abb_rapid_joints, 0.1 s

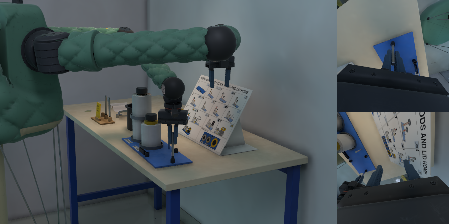R joints 98 52 -98 101 -86 87 -23, 801 -300 281, 0 0 -100, 95 -32 0, 58. L joints 89 -8 -106 97 86 -75 -32, 512 -345 100, 0 0 -100, -66 75 0, 9. Torso joints 679. Base. Camera -720 -1828 697, 61 75 -24, 78 -63 0
T_ROB_R: MoveAbsJ [98.3,51.7,-98.1,100.6,-85.8,87.4,-22.9], vmax, fine, tool0;
T_ROB_R: g_MoveTo 58.2;
T_ROB_L: MoveAbsJ [88.9,-8.2,-105.8,97.4,86.2,-74.8,-32.4], vmax, fine, tool0;
T_ROB_L: g_MoveTo 9.0;
Set_torso [679.0];
Set_base [0.0,0.0,0.0];

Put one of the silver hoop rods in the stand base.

T_ROB_R: MoveAbsJ [98.4,51.7,-98.0,100.7,-85.8,87.5,-22.8], vmax, fine, tool0;
T_ROB_L: MoveAbsJ [89.4,-8.5,-106.0,97.4,86.7,-74.4,-32.3], vmax, fine, tool0;
T_ROB_L: g_MoveTo 0.0;
